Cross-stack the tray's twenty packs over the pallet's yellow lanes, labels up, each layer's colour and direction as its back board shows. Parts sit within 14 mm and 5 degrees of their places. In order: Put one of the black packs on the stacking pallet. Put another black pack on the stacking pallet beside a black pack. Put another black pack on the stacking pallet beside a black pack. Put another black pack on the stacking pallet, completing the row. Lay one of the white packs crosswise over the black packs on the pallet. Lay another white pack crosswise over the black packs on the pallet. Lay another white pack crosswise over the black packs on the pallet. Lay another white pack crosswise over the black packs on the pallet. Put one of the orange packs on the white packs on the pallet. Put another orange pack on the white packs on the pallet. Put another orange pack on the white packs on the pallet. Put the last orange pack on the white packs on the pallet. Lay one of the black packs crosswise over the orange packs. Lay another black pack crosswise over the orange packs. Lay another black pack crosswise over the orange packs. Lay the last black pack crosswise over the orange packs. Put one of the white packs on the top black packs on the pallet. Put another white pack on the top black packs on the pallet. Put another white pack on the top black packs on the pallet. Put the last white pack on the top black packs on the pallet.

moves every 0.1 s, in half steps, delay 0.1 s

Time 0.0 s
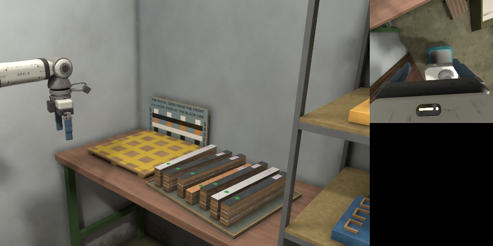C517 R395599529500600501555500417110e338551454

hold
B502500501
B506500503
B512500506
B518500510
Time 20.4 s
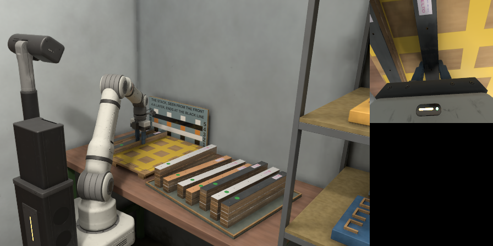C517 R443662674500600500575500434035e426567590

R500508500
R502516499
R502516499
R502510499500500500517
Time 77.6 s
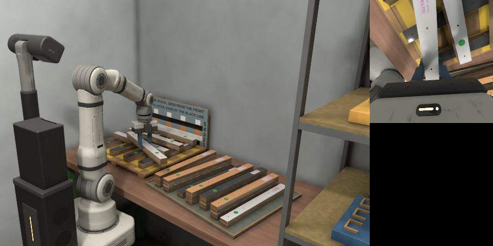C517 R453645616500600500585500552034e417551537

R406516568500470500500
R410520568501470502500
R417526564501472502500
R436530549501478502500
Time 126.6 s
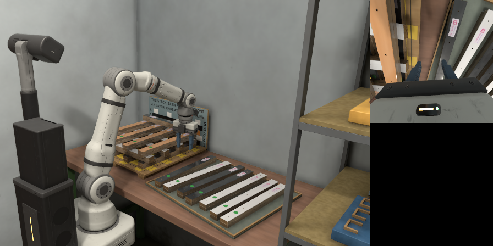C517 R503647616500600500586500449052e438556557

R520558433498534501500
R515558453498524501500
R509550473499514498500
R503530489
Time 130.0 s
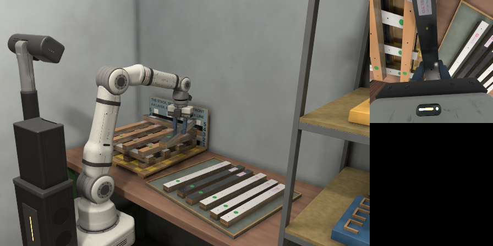C517 R495627622500600499595500467034e433554555

R461486562500460500500
R461492562501460502500
R462498564501460502500
R459500563501460502500
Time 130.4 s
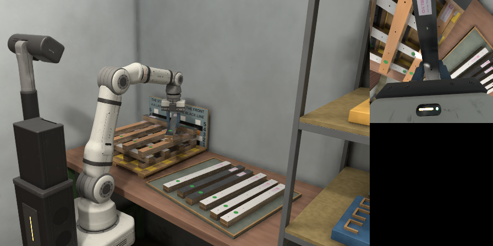C517 R487625635500600500600500496034e433555560

R459504563500460500500
R461508562500460500500
R461510562502460499500
R461514562501460502500
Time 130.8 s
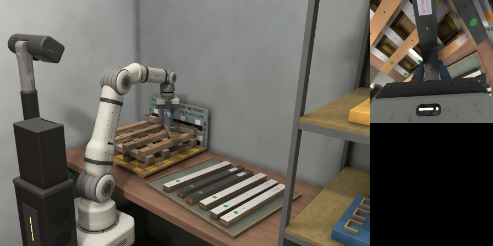C517 R479626648500600499597500525034e434558567

R459516563501460502500
R459520563500460500500
R459524563502460499500
R460530560500460500500
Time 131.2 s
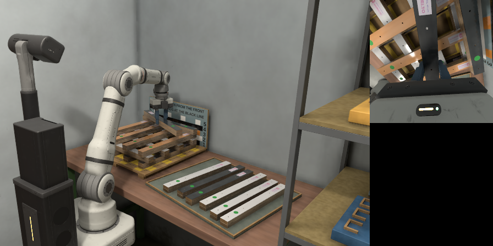C517 R471629661500600500586500551034e434561576

R463534558501462502500
R470538550500468500500
R477536535500478500500
R487522517
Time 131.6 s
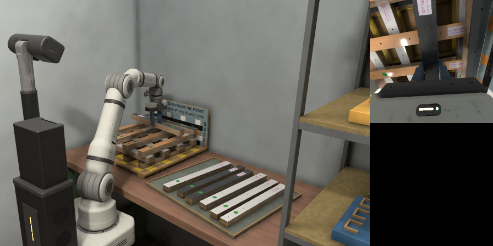C517 R463637673500600499569500572034e433566586

R496508505
R501498497503500501500
hold
hold
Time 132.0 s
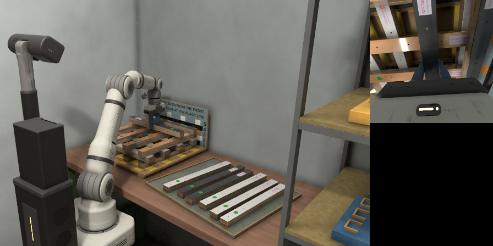C517 R462640676500600500566500575034e433567588

R498508501
R498518504
R498518504
R498510501500500500518
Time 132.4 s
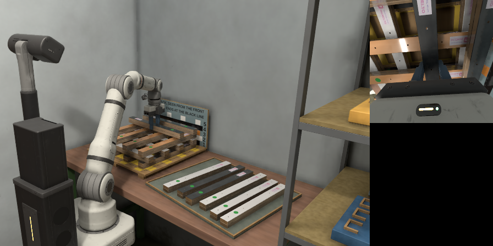C517 R462642676500600500566500575034e433567588

R499504498500500500500
hold
hold
hold
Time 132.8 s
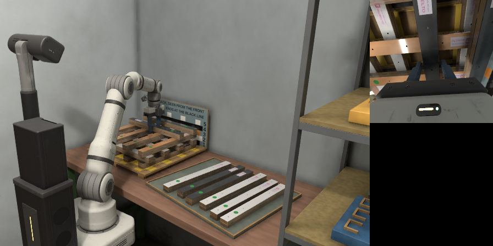C517 R461643676500600500566500575052e433567589

hold
R500472500
R502446496
R513434480500508500500
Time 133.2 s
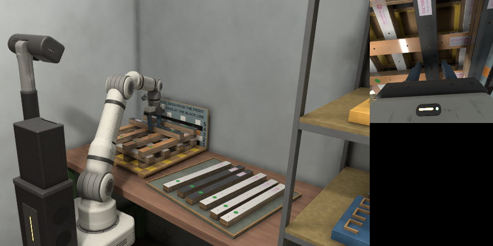C517 R462640676500600500566500575052e433567588

R528442461500520500500
R546458441500530500500
R556474427500536500495
R561490420500540500500
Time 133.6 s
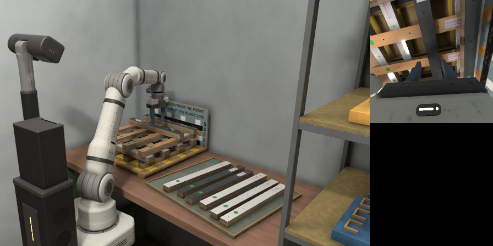C517 R467630669500600500574500567052e433564582

R561498420500542500500
R561506420498542501500
R561510420497540499500
R561512420499540498500
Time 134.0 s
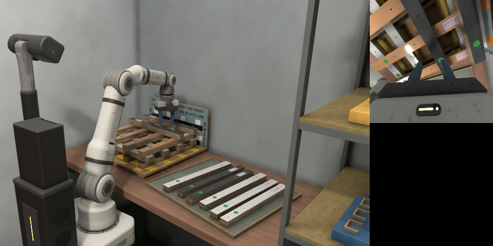C517 R480630651499600500592501540047e435559571

R559514421499540498500
R561516420500542500500
R561520420500542500500
R561520420499540498500
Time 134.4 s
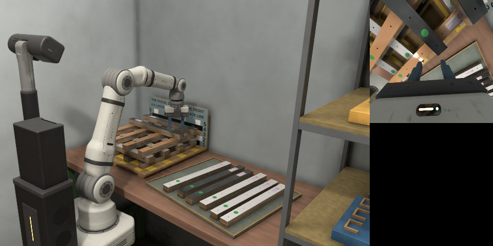C517 R491632636500600500599500515047e436557563

R559522421497540499500
R560524422500540500500
R561526420500540500500
R561526420499540498500
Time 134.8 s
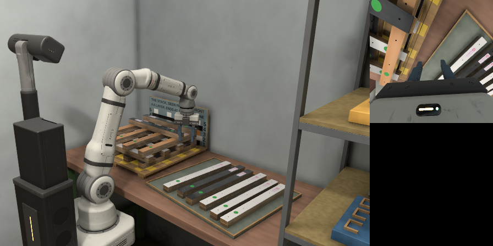C517 R505638618500600501599501483047e438556557

R562530421497542499500
R561532420499542498500
R561534420500540500500
R559536421500540500500
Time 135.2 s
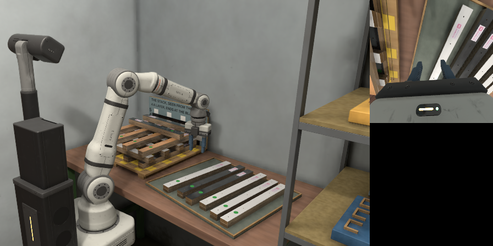C517 R517644601500600500589500455047e442556554

R560542422500540500500
R560548422499540498500
R556552427499536498500
R542552446497528499500
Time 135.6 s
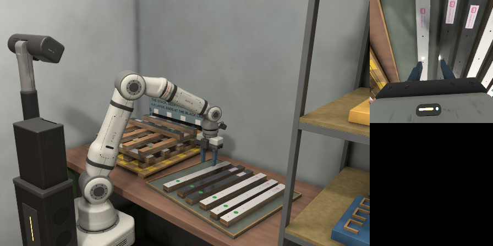C517 R529653585500600501573501432047e449558551

R527546464499518498500
R511528484499508498500
R503510493500502500500
hold
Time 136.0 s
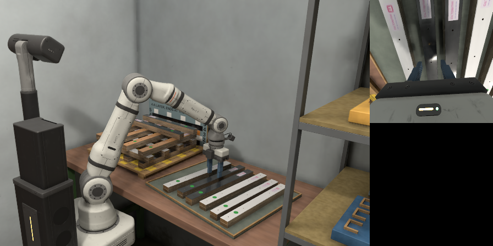C517 R534661579500600500565500424047e455560551

hold
R500518500
R500536500
R500544500
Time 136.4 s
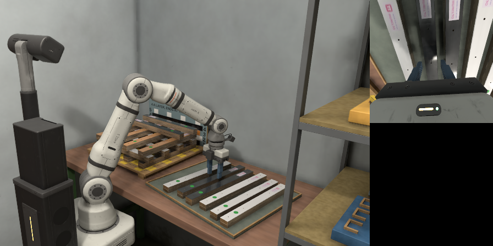C517 R534663579500600500565500424047e456560551

R501536502500500500460
R500524500500500500460
R500512500500500500460
hold
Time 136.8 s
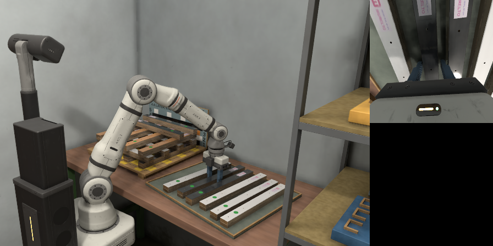C517 R534670579500600500565500424042e459562552

R500500500500500500463
hold
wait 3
R500476500
R498448501
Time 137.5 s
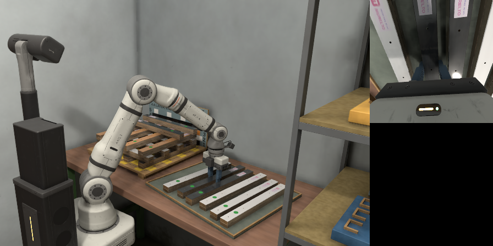C517 R534670579500600500565500424034e459562552

R492418505500496500500
R481404514500490500500
R465402531500482500500
R448410544500472500500
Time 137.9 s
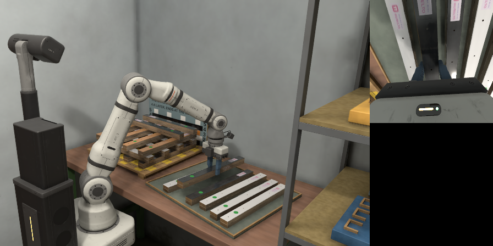C517 R533656580500600500568500426034e453559550

R434426553500466500500
R430438558500462500500
R428450559500462500500
R428458562501460502500
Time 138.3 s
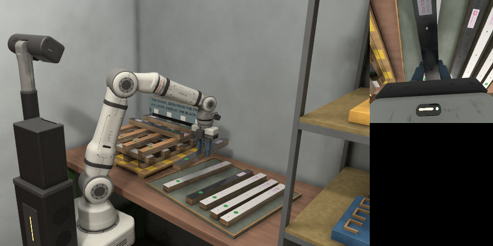C517 R521640590500600500582500443034e441555549

R425464561501460502500
R427468560501460502500
R427474560500460500500
R428478562500460500500
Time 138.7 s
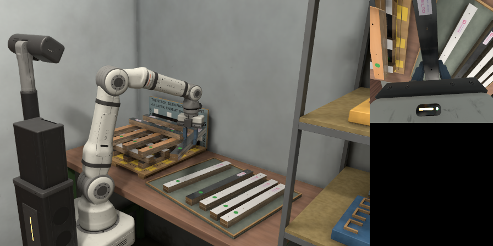C517 R506633603500600499595500469034e433553549

R428480562501462502500
R428482562501462502500
R428486562503460501500
R428490562502460499500
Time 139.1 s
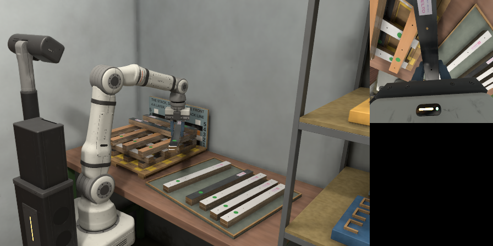C517 R491629616500600499600500496034e428553549

R427492560501460502500
R427494560501462502500
R428496562501462502500
R429498561500460500500
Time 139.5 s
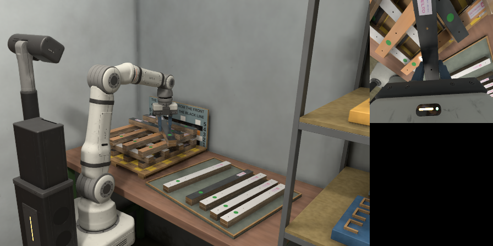C517 R476627628500600500597500524034e426553551

R429502561500460500500
R427508560500460500500
R428514562501462502500
R428518562501462502500
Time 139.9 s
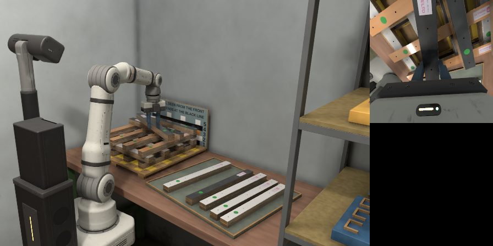C517 R461628641501600500586500551034e425553556

R433530558501464502500
R437538554500466500500
R455544537500476500500
R475540520500486500500
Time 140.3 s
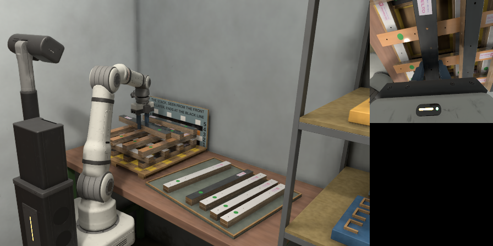C517 R447634653500600500570500571034e424555565

R492524505
R498508501
hold
hold
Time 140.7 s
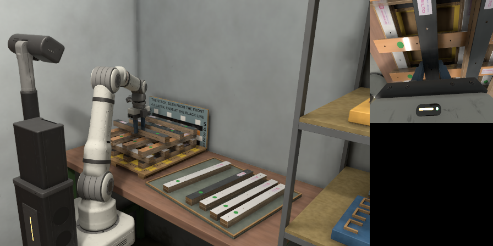C517 R444640656500600500566500575034e424556568

R500508500
R498518501
R498518501
R498510501500500500518
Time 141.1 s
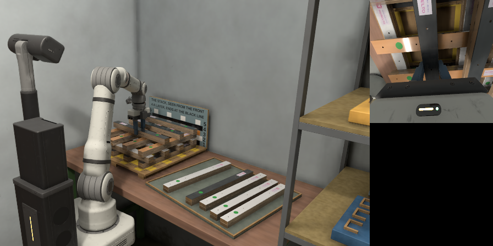C517 R444642656500600500566500575034e424557569

R500502500
hold
hold
hold
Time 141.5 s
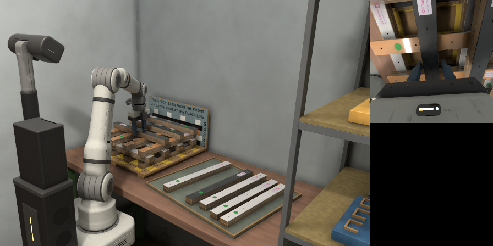C517 R444643656500600500566500575052e424557569

hold
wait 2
R500472500
R503448498
R518434484501508502500
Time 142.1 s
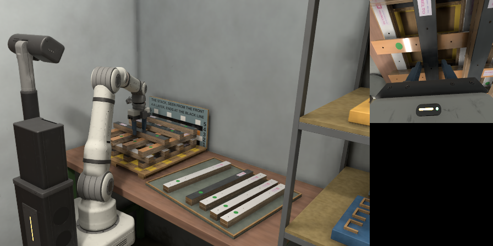C517 R444640656500600500566500575052e424557569

R535444466500518500500
R559458447500530500500
R572476434500536500500
R581490426500540500500
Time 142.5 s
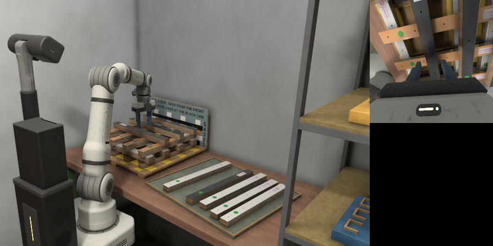C517 R452629648500600500576500565052e424555562

R583498425500540500500
R583506425499542498500
R584510426499542498500
R582512428499540498500
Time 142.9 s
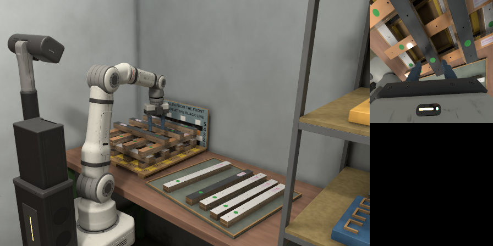C517 R469630633500600500592500540052e425553553

R581514426499540498500
R583518425499540498500
R584520426500542500500
R583522425500542500500
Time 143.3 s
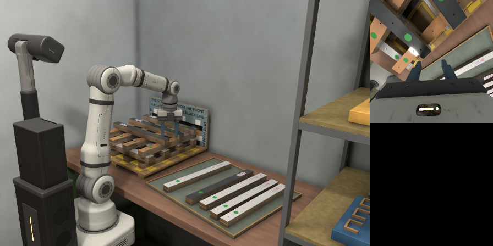C517 R486633618500600500599500513052e427552549

R582524428499540498500
R582524428497540499500
R584528426497540499500
R584530426499542498500
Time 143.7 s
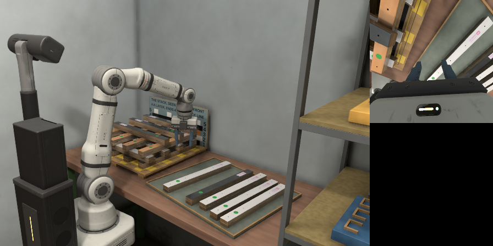C517 R503638602499600500599501484052e431553548

R583530425499540498500
R584532426500540500500
R584536426500540500500
R582540428499542498500
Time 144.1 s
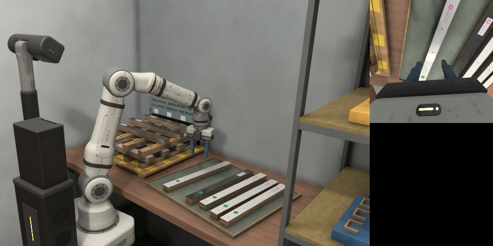C517 R520644587499600501590501456052e439554548

R580542429499540498500
R580548431499538498500
R573552436499534498500
R555550452499526498500
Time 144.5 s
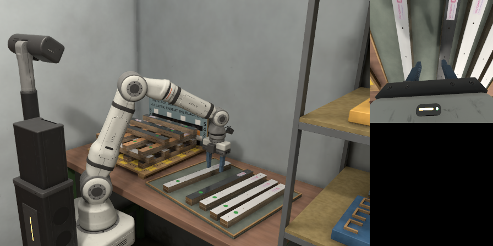C517 R536653572500600500574501433052e452558548

R535544469499518498500
R515528486
hold
R500500500500500500500
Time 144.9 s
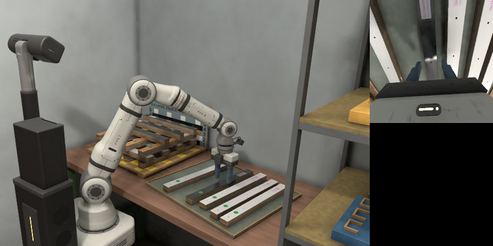C517 R542661566500600500567500425052e460562547

hold
R500502500
R498516501
R498534501
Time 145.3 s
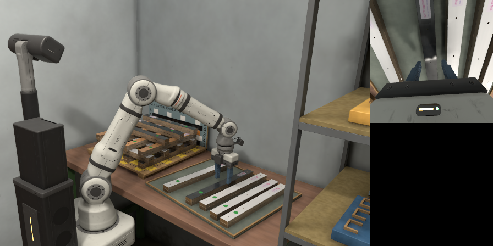C517 R542661566500600500567500425052e460562547

R501542502
R500536500500500500460
R500524500500500500460
R500512500500500500460
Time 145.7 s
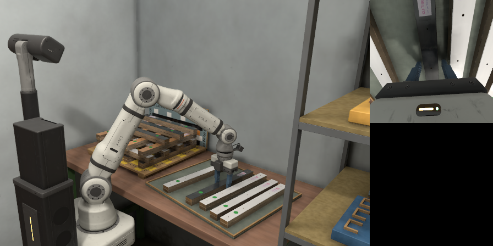C517 R542669567500600500567500425051e463563548

R500502500500500500460
R500500500500500500462
hold
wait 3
R500474500
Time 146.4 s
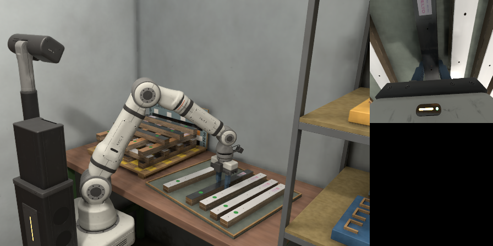C517 R542670567500600500567500425034e464564548

R498448501
R489418505500496500500
R477404512500490500500
R457402525500482500500
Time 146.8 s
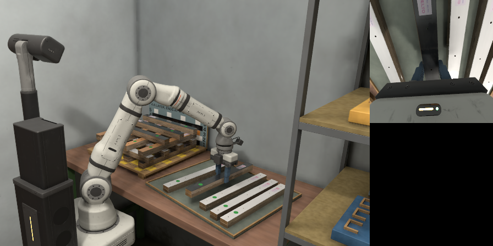C517 R541659567500600500568500427034e460561547

R438412536500474500500
R421430547500468500500
R414440551500464500500
R408450553501462502500
